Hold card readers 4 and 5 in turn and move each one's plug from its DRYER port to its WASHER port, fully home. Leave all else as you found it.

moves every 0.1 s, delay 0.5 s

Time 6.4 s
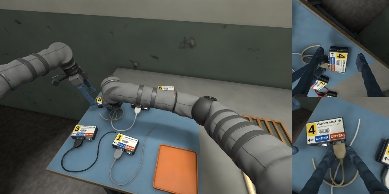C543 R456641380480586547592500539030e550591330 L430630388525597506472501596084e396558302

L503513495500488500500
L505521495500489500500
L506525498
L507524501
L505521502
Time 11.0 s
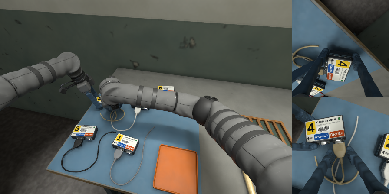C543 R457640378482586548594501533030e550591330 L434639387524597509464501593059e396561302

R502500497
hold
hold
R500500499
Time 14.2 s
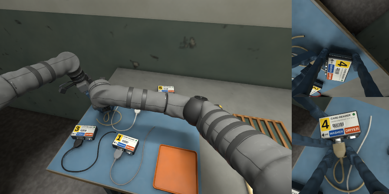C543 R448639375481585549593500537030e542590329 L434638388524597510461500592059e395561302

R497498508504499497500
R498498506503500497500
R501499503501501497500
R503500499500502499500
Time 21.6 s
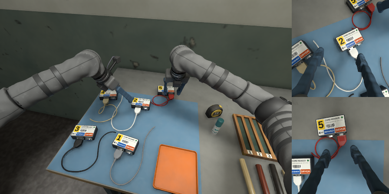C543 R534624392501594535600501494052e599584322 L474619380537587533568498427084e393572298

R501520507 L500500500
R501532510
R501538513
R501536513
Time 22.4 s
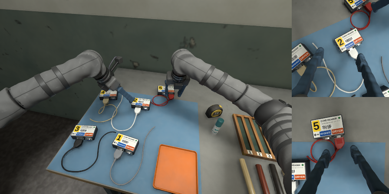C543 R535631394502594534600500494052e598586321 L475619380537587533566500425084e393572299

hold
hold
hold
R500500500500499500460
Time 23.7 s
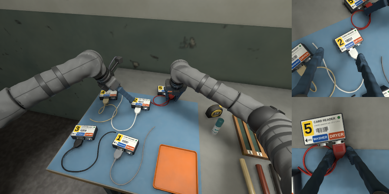C543 R536643398502594534600500494030e596592320 L475619380537587533566500425084e393572299

R500498501497496501500
R500496501495491503500
R500496501495485503500
R500497501496481502500
R500499501497479501500
R501500501498478500500
R501500501499478500500
R501500501499477500500 L502501501
R501500501500477500500 L510504504
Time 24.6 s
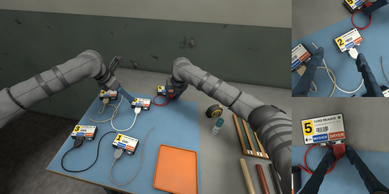C543 R536642398499595531600502500030e596591320 L475619380537587533566500425084e393572299

R501500501500477500500 L520507508
R501500501501478501500 L532512514
R501500502501478501500 L541515518
R501500501501478501500 L546517520
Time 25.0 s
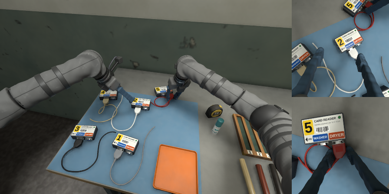C543 R536642399490596526596503526030e597591320 L475619380537587533566500425084e393572299

R500500501502478501500 L549518521
R499501500504480501500 L549518521
R498503499506483502500 L548517521e553502513
R498503498506487502500 L542514518
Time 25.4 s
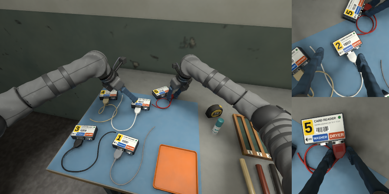C543 R536642399484596523588503547030e598591319 L478621382537587533566500425084e398573301

R498503497503491501500 L533511514
L520507509
R500502499
hold
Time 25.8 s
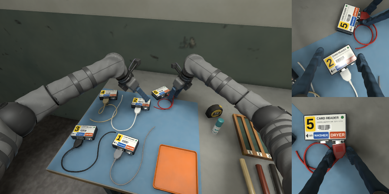C543 R537642400478595521574502567030e599591319 L495627389537587532566500425084e414575307

hold
hold
hold
L504505505500499500500
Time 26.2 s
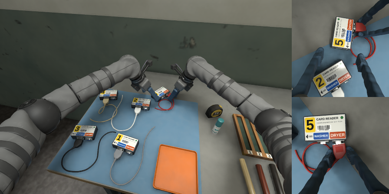C543 R536642400474594522566500575030e600592317 L507631394537587532566500425084e428575310

L508510509500498500500
L512517511
L512522511
L510522509
L508519507
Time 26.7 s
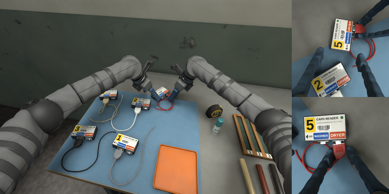C543 R536642400474594523566500575030e600592317 L508631395537587533566500425084e429575310

L505512504
hold
L501502501
L500501501500499500460
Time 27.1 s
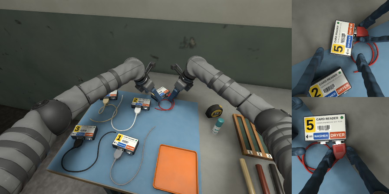C543 R536642400474594523566500575030e600592317 L511636398537587533567500426084e436577310

L500500500500499500460
L500500500500500500460
hold
L500500500500500500460
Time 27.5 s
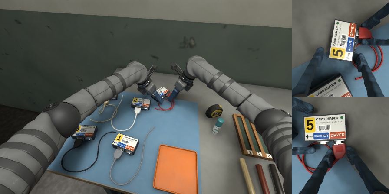C543 R536642400474594523566500575030e600592317 L513641400537587533567500426084e441578310

L500500500500500500490
R500501499 L500499500500500500490
R500497499 L500494500500500500490
R500492499 L500489500
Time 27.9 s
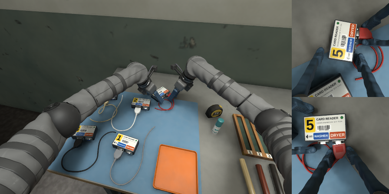C543 R536642400474594523566500575030e600592317 L513641400536587534568500427075e441578310

R500491499 L500489501
L500492501
R500498500 L500495501
hold
hold
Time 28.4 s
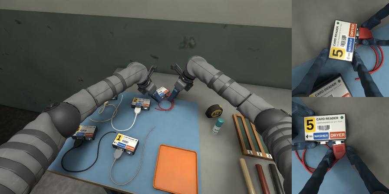C543 R536642400474594522566500575030e600592317 L513641400536587534568500427059e441578310

hold
hold
hold
R500501498500504500500
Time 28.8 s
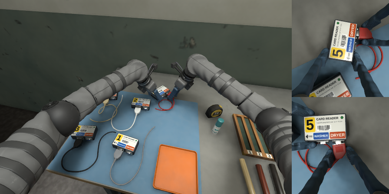C543 R536640400474594523566500575030e601591317 L513638400536587533568500426059e440577310

R499501497500508500500
R502502496500506499500
R505502495499502499500
R506501494498504500500
R505501493498509500500
R502501493499514499500
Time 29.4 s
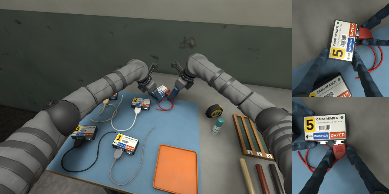C543 R536639400474594523566500575030e601591317 L513638400536587533568500426059e441577310

R501501495500515498500
R502501497501506497500
R504501499501496497500
R506501500500489498500
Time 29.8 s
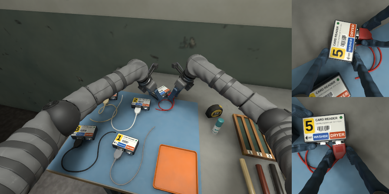C543 R537640399476594524571500571030e602591317 L513638399537587533567500426059e441577310

R506501500499486500500
R504501499498493501500
R502501497498503501500
R501501496499511500500
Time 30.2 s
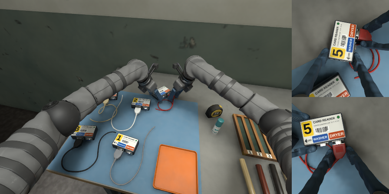C543 R537640397479594527579500561030e603591316 L514638399538587532566499424059e441577310

R500501496501513498500
R502501497502506497500
R504501499501497497500
R505501499
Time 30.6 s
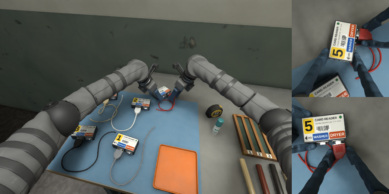C543 R538640398477594524573500569030e603591316 L514638399538587532566499425059e441577310

R505501498499496499500
R505501496
R506501495
hold
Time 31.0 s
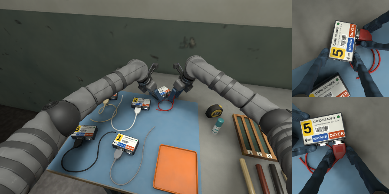C543 R537640397480594527579500561030e603591316 L514638399538587532565499424059e440577310

hold
hold
hold
R501500500
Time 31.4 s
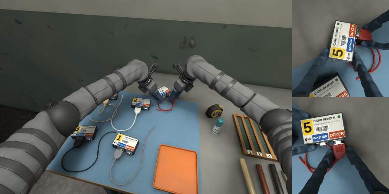C543 R538640397479594526577500563030e603591316 L514638399538587532566499425059e440577310

R497498503
R494497506
R493496507
R495496506
hold
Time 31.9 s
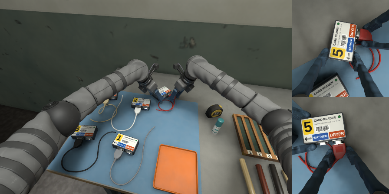C543 R538640397479594526577500564030e604591316 L515638398538587532565499424059e441577310

R498497502
R499497501501500501500
hold
hold
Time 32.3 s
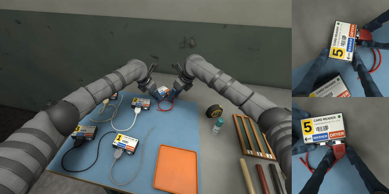C543 R537639398479595525577500564030e602591317 L513637399538587533567500425059e440577310

R499498500
R501498499500497501500
R504498498498492503500
R506499497497493504500
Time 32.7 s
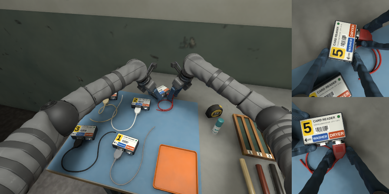C543 R536639399480595525577499564030e601590318 L513637400537586534568500427059e439577310

R505499495496501504500
R502499494498509502500
R500499494499514499500e502502497
R501499496501510498500
R502499498502501497500
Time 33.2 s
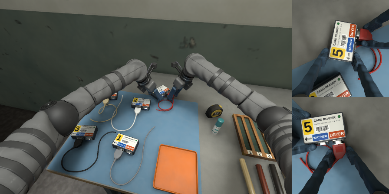C543 R536639399477595523574501567030e601590318 L513637400538586534568499426059e439577310

R504499500501492498500
R505500501500486500500
R503500501499490501500
R501501499499500501500
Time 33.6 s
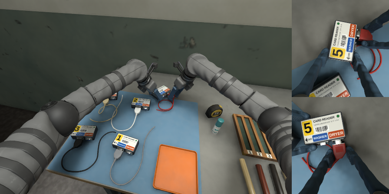C543 R537639397478595523579504561030e602590317 L514637399538586533567499425059e440577310

R500501497500507501500
R501500496500507500500
R502500496
hold
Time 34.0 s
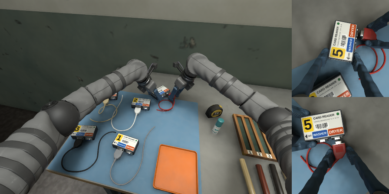C543 R538638397477595522574502567030e602590317 L513638400536587534568500427059e440577310

hold
hold
hold
R496502495500497501500
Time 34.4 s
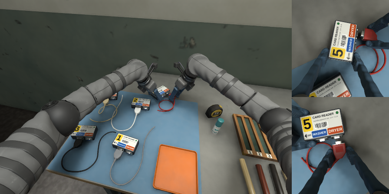C543 R538638397477595523577503564030e603591316 L513638400536587534568500427059e440577310

R492504490500495501500
R484503485
R479501484
R480500488500499501500
R485500494
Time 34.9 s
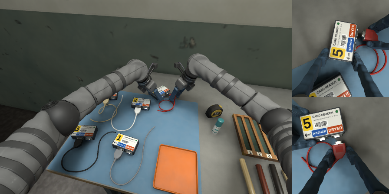C543 R538638396477595523578503563030e603591316 L513638400536587534568500427059e440577310

R492501499
hold
hold
hold
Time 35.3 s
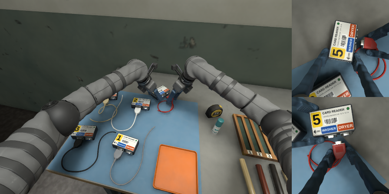C543 R533639392476594522575504566030e604592315 L513638400536587534568500427059e440577310

hold
R499499500
R499499501
R498499501
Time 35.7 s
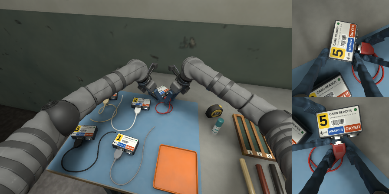C543 R530639391475594522575504566030e602592316 L513638400536587534568500427059e440577310

R498500502
R497500502501500500500
R497500503
R495499504501499500500
R493499506501498501500
R490499507500498503500
R487499508499497504500
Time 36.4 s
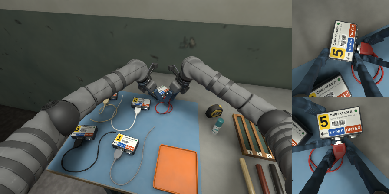C543 R530639391475594522575504566030e602592316 L513638400536587534568500427059e440577310

R484499509500497504500
R482499510501497504500
R484498508502498502500
R486498506503498501500
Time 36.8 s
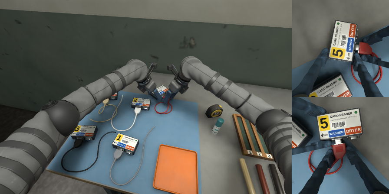C543 R529639393475594523574504567030e601592317 L512638400536587534568500427059e440577310

R489498504504498500500
R491498502504499499500
R496498499502500499500
R502497496500502500500
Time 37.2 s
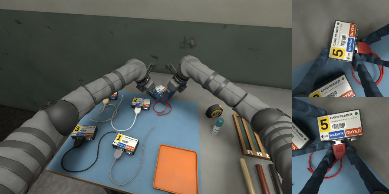C543 R526640395472594521572506569030e598593318 L510638401534587535570502428059e439577310

R507497493499502500500
R509498492498503500500
R508499492
R506499493498502500500
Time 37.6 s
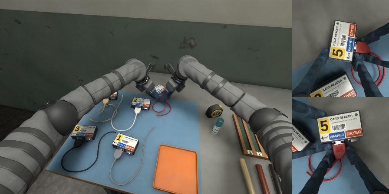C543 R525640396473594523572503569030e597593319 L509638402533587536570502429059e439577310

R504500495
hold
hold
R501500498500500500500
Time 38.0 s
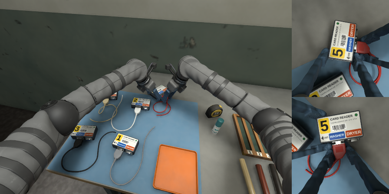C543 R528639394476594523574502567030e599592318 L512637400535587534568501427059e440577310

hold
hold
hold
R499500500
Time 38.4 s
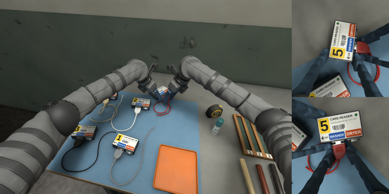C543 R529639393476594523575503566030e600592317 L513638399537587533567500426059e440577310

R498501501500499500500 L498501502
R498505502501499499500 L498505502
R498510501501499498500 L499510502501499500511
L500510501
R499506500501500498500
hold
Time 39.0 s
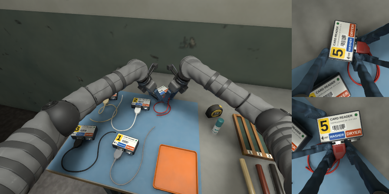C543 R529639393476594523575503566030e600592317 L513638399537587533567500426059e440577310

L500501500
hold
L500499499
L496491495
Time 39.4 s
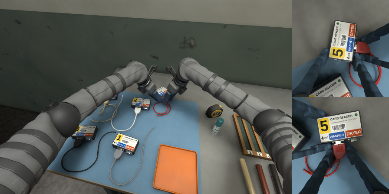C543 R529642393478595523575501566030e599593317 L513640400537587534568500426059e440578310

L491480491
R499500501500504500500 L484467486
R499500503499509500500 L476461483e455483501
R499500504499514499500 L467462480
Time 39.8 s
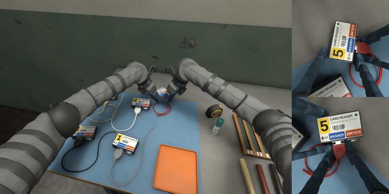C543 R529642393479595524575500566030e599593317 L513640400536587534568500427069e440579310

R499500505499519499500 L458469477
R499500505499521499500 L451477477
R498501506499522499500 L447484477
R498501506499522500500 L445487478
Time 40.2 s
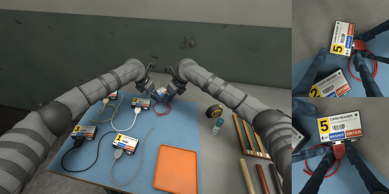C543 R528642393479595524576501565030e599593317 L510634397536586535568501427070e434577310

R498501506499523500500 L445489478
R498501506500523500500 L453491481
R497501506500523500500 L463492485
R498501506501523500500 L477495491
